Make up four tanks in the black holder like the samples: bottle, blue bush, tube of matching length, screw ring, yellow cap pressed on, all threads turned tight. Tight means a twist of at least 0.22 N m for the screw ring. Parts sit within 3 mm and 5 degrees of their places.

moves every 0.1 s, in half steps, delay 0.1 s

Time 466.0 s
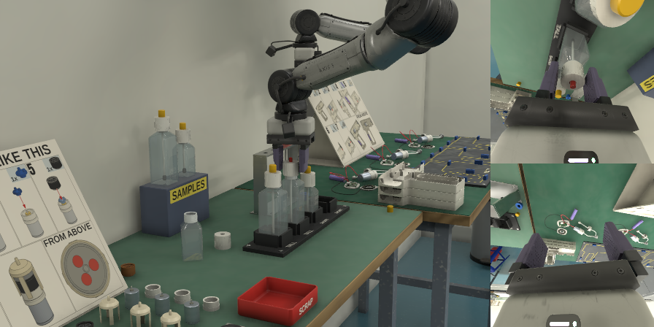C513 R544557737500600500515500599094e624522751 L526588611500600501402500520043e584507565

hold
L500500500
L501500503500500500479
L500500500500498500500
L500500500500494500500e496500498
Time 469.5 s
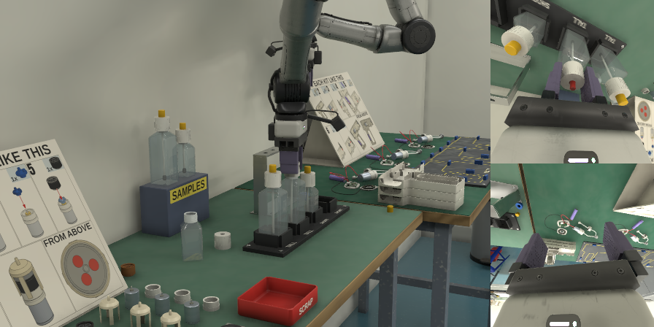C513 R544557737500600500515500599094e624522751 L526588611500600500473500404033e532485553

L501500503500448500500
L502500501500406500500
L502500501500384500500
L499500497500380500500
L500500500499380502500
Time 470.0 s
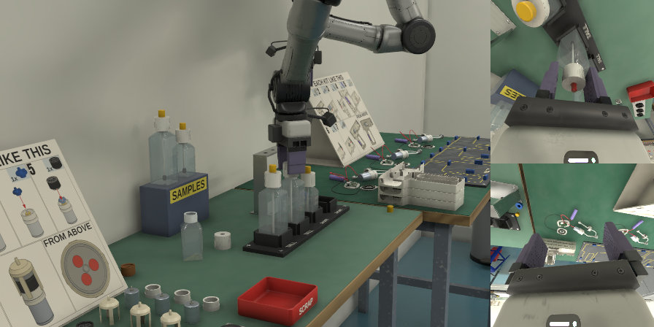C513 R544557737500600500515500599094e624522751 L527588611500600500542500409043e537487552

L500500500499380502500
L500500500500382500500
L500500500500382500500
L500500500500380500500
L501500503500382500500e530512500
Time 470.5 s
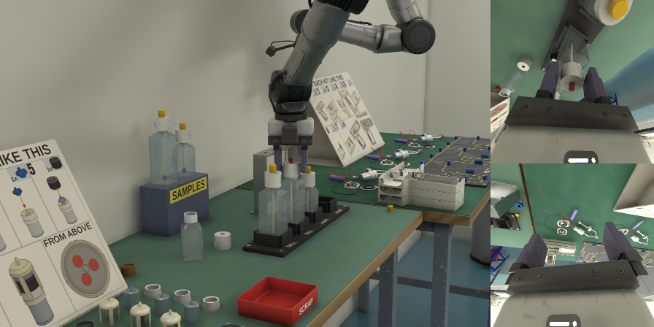C513 R544557737500600500515500599094e624522751 L526588611500600500599500486043e546490551

L500500500500382500500
L498500499500382500500
L500500500500380500500
L502500501499380502500
L502500501499382502500
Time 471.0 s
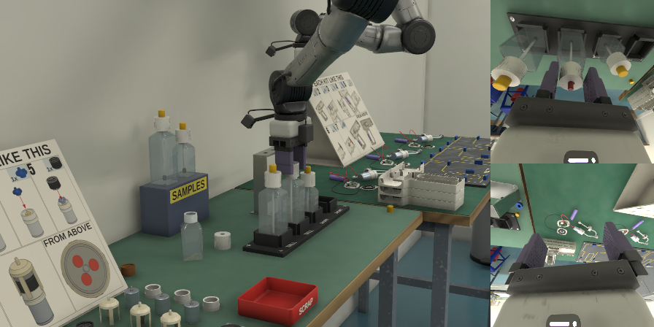C513 R544557737500600500515500599094e624522751 L526588611500600500547500588043e556494552

L500500500500382500500
L500500500500382500500
L500502500500382500500
L502502501500382500500e556526526
L500500500500380500500
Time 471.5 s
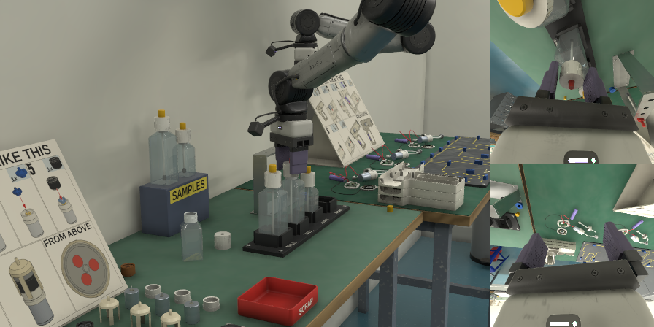C513 R544557737500600500515500599094e624522751 L527588611500600500452500588043e570500556

L497500501499380502500
L500500500500390500500
L502500501500430500500
hold
hold
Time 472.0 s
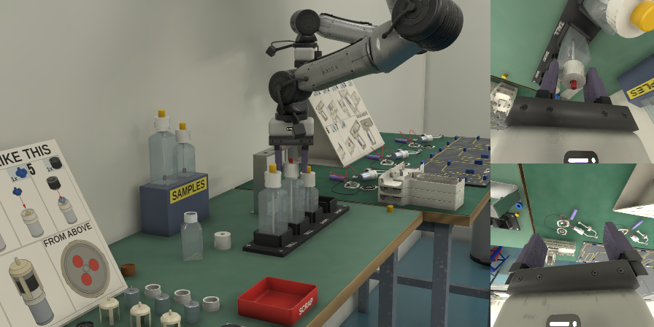C513 R544557737500600500515500599094e624522751 L527588611500600500400500508043e586508566

hold
L499500502500502500479
L500500500500504500500e492496493
L500500500500506500500
L500500500500512500500
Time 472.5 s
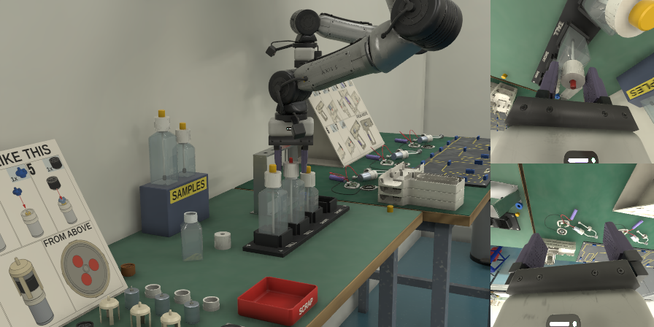C513 R544557737500600500515500599094e624522751 L526588611500600500401500510043e585508566

L502500501500544500500
L500500500500580500500
L498502499500602500500
L498502499500608500500
L500500500500610500500e434470466
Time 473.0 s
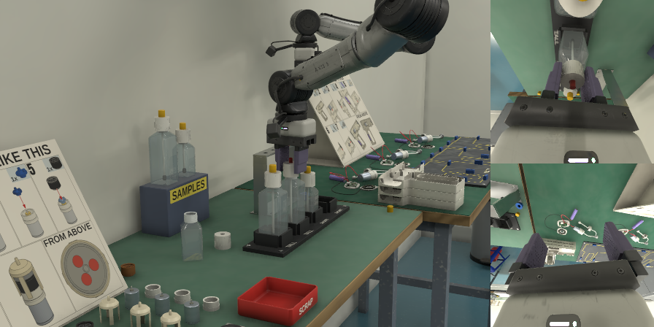C513 R544557737500600500515500599094e624522751 L527588611500600500425500566033e577503560

L500500500500612500500
L497502501502610501500
L497502501502610501500
L499502502500610500500
L498502504500610500500
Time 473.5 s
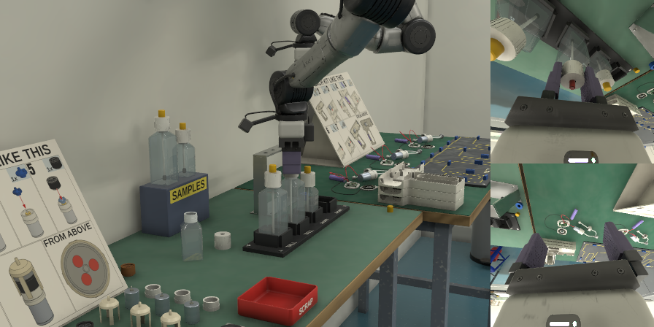C513 R544557737500600500515500599094e624522751 L527589611500600500518500598033e562496553

L498502504502610501500
L501502503502610501500
L501502503500612500500
L501502503500612500500
L501502503501612498500
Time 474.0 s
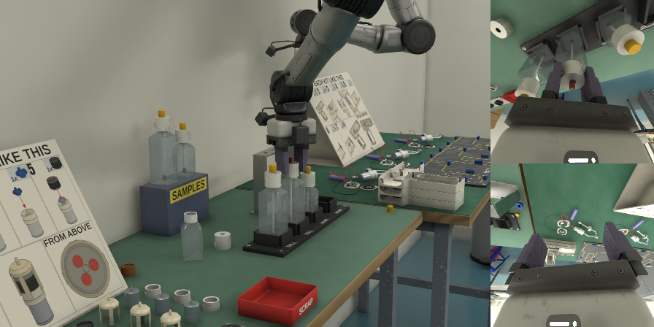C513 R544557737500600500515500599094e624522751 L526589611500600499594501535033e551492551

L501502503501610498500
L501502503501610498500
L501502503501610498500
L501502503500610500500
L501502503500608500500
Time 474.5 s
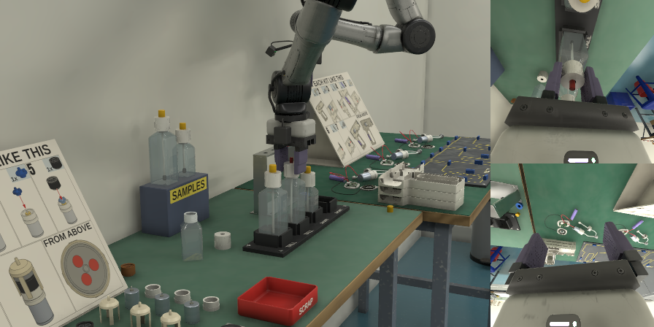C513 R544557737500600500515500599094e624522751 L526589611500600500579500439033e542489551

L502502501500586500500e469488503
L500502500503564499500
L500502500503554499500
L501502503500552500500
L501502503500550500500
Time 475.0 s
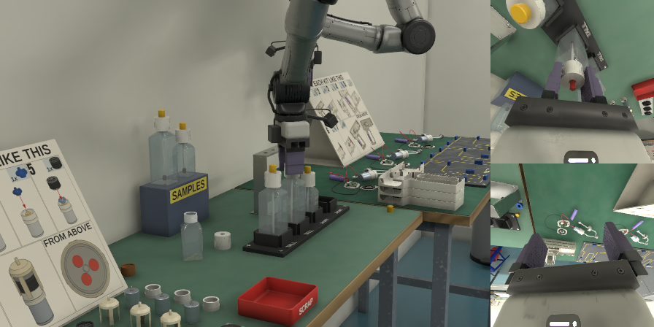C513 R544557737500600500515500599094e624522751 L526589611500600500521500402033e535486552

L501502503500550500500
L502502501502552501500
L502502501502552501500
L501502503501552498500
L499502502501552498500
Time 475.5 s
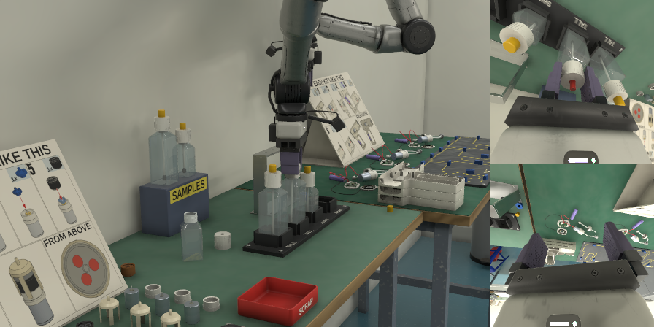C513 R544557737500600500515500599094e624522751 L527589611499600500474500403033e532485553

L501502503500552500500
L502500501502552501500
L501500503501552498500
L499500502501548498500
L499502502502530501500
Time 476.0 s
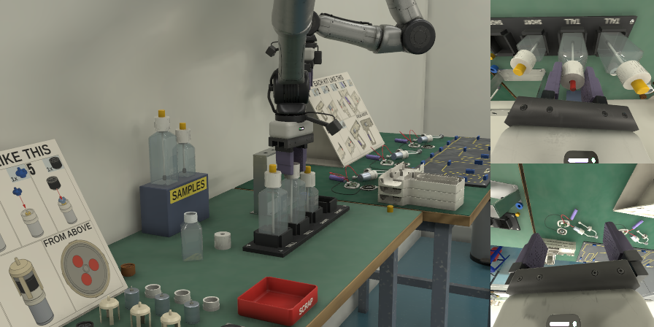C513 R544557737500600500515500599094e624522751 L526589611500600499433500426033e527484555

L502502501502512501500
L502500501500500500500
hold
hold
L500500500
hold
L500500500500500500511
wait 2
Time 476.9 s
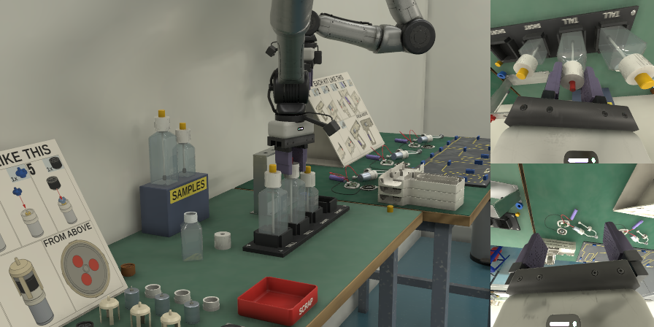C513 R544557737500600500515500599094e624522751 L526589611499600500428499431033e526483555

hold
hold
hold
hold
L500472500500496500500
L501436503501488498500
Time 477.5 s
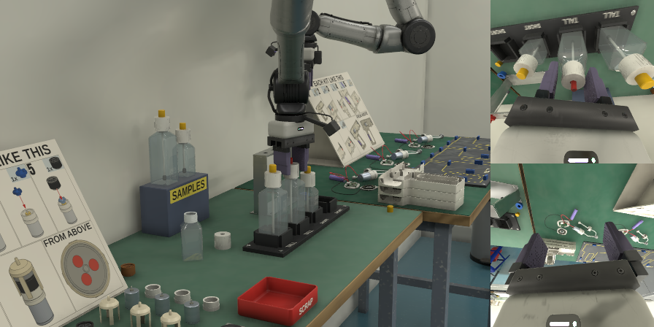C513 R544557737500600500515500599094e624522751 L526589611500600500428499431044e526483555

L508428523499460497500
L518446551499428497500
L528486577499408497500
L532526586497402496500
L533550594500400496500
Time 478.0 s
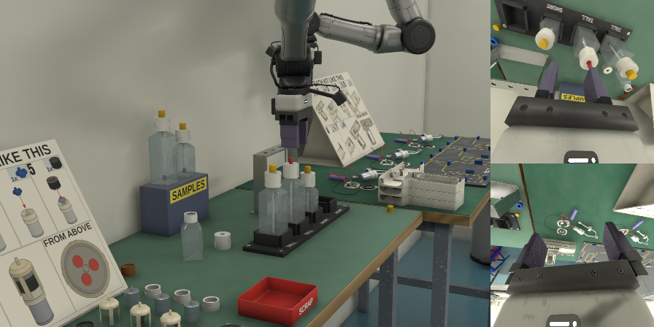C513 R544557737500600500515500599094e624522751 L530576620501600500467500406044e529483553

L531556593500402496500
L530556590502402496500
L530554590501402498500
L533554589501402498500
L530554590504402497500
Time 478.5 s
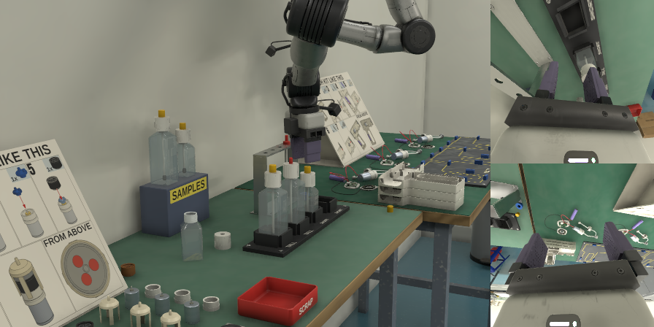C513 R544557737500600500515500599094e624522751 L537589642504600503547500412044e538507570

L530558587504402500500
L527562583504402500500
L523562570503418499500
L515558547502442501500
L505538523502468501500
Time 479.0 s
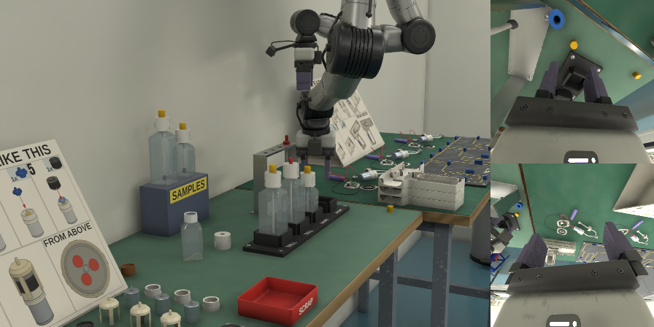C513 R544557737500600500515500599094e624522751 L545605665502600508598500482044e558524591

L502516508
hold
hold
L499526502500500500485
L498554504
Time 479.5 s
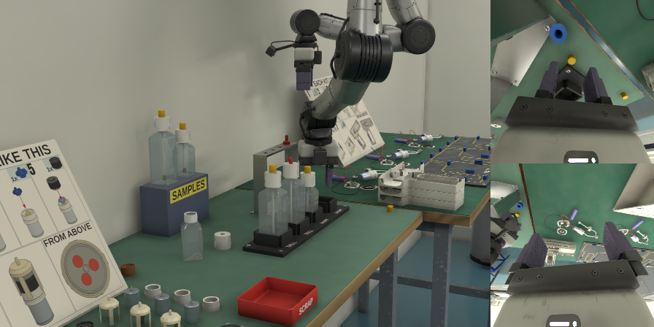C513 R544557737500600500515500599094e624522751 L547612670500600509600500503044e562526596

L498554504
L499538502
L500520500
hold
hold
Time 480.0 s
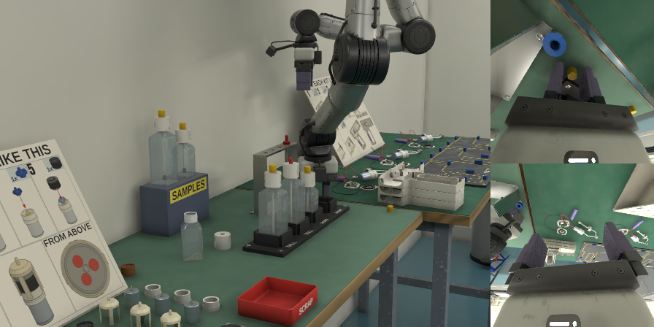C513 R544557737500600500515500599094e624522751 L547623671500600509600500503029e562528603

hold
hold
hold
L500500500500500500471
hold
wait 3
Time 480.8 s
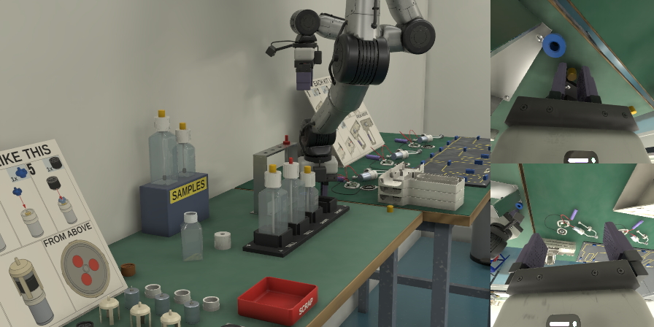C513 R544557737500600500515500599094e624522751 L546623671499600509600500503017e562528603

hold
L505494498500500500500
L506464494
L503428486e495484447
L494404465
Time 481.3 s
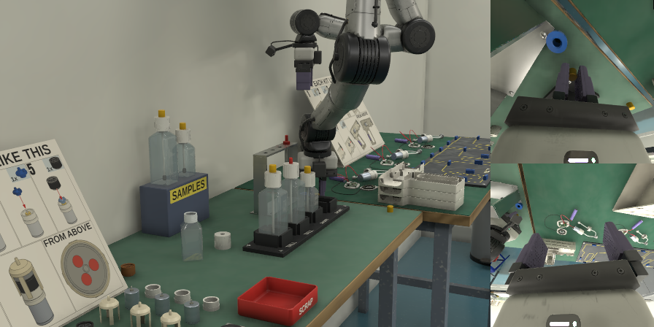C513 R544557738500600500515500599094e624522751 L547617670499600509600501503014e562528600

L482396446
L474404424
L469418407
L466430397
L463438393
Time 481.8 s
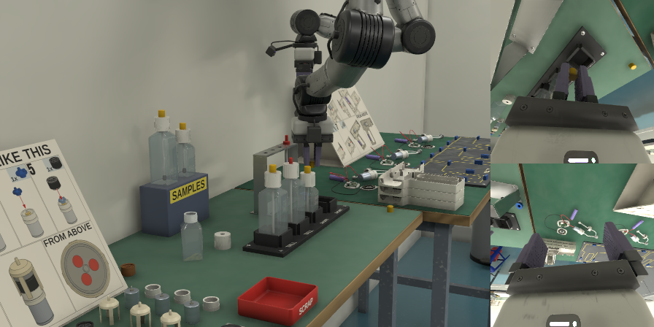C513 R544557737500600500515500599094e624522751 L541595655499600509600501503014e558517577

L462440390
L460440391
L461442389
L463450393
L470476410
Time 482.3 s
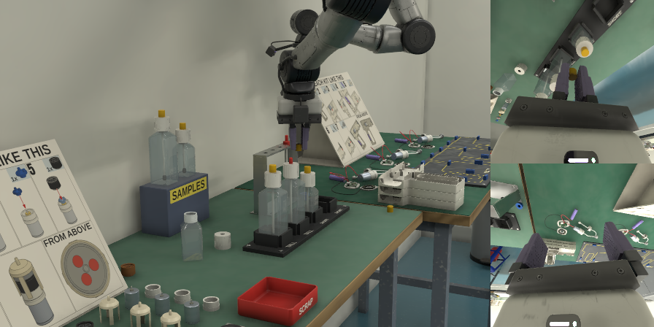C513 R544557737500600500515500599094e624522751 L530577623499600509600501503014e553494552

L478500437
L488508468
hold
hold
hold
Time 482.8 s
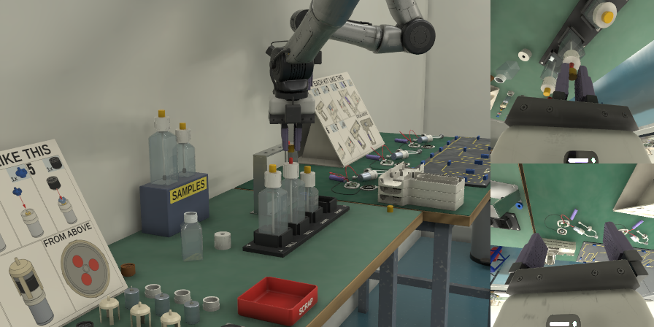C513 R544557737500600500515500599094e624522751 L526576611499600509600501503014e551483545

hold
L501508498
L500518496
L500526496
L501530498
L500528500
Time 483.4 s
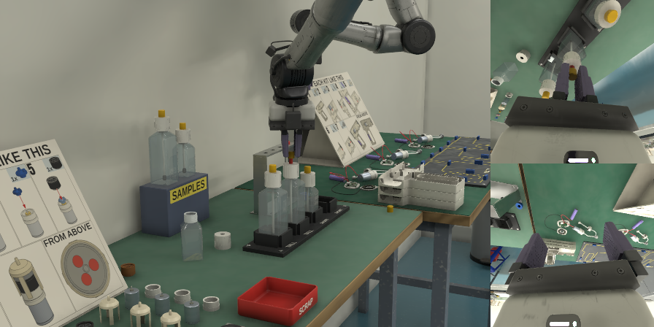C513 R544557737500600500515500599094e624522751 L526580611499600509600500503014e552484546

L500524500
L500516500
hold
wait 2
L501500503
L501500503500500500500
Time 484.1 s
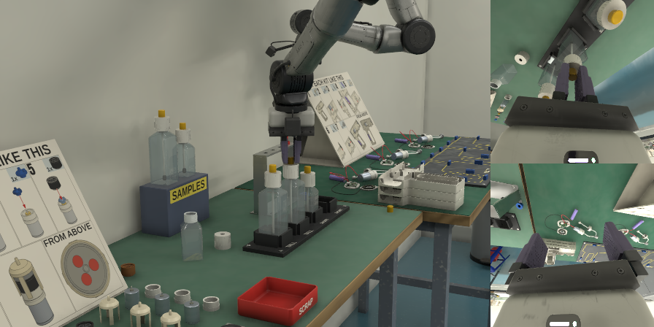C513 R544557737500600500515500599094e624522751 L526583611499600509600501503014e552486547

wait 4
L500500500
hold
hold
L500500500500500500540
L500500500500500500540
L500500500500500500540
L500500500500500500540
